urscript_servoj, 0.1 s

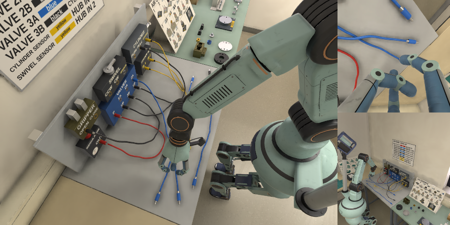R joints -25 15 117 25 35 -93, 351 260 102, -4 33 -94, -13 94 33, 31, tips 0 28 103, 18 11 147, -18 11 147. Torso joints 216. Base. Camera 312 435 787, 17 -49 -86, -94 -34 1
servoj([-0.4412, 0.2649, 2.0376, 0.4304, 0.6183, -1.6200])
rq_move(199)
set_thumb([0.000, 0.028, 0.103])
set_index([0.018, 0.011, 0.147])
set_middle([-0.018, 0.011, 0.147])
set_torso([0.216])
set_base([0.000, 0.000, 0.0000])

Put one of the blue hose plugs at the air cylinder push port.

servoj([-0.5148, 0.3196, 2.0217, 0.4135, 0.6163, -1.6928])
set_middle([-0.018, 0.010, 0.147])
